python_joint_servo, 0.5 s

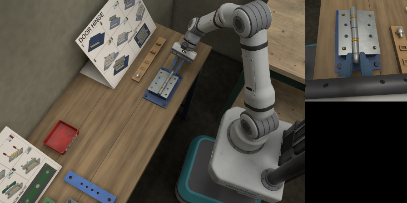R joints 43 30 116 44 63 -160, 450 -180 911, 23 64 -73, 97 -15 17, 14. Torso joints 462. Camera 314 563 2069, 13 -43 -89, -94 -34 2
arm.servo_j([0.759, 0.518, 2.032, 0.772, 1.099, -2.788])
arm.gripper.move(0.014)
torso.move(0.462)

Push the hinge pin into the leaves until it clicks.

arm.servo_j([0.768, 0.534, 2.016, 0.768, 1.113, -2.793])
arm.gripper.move(0.000)
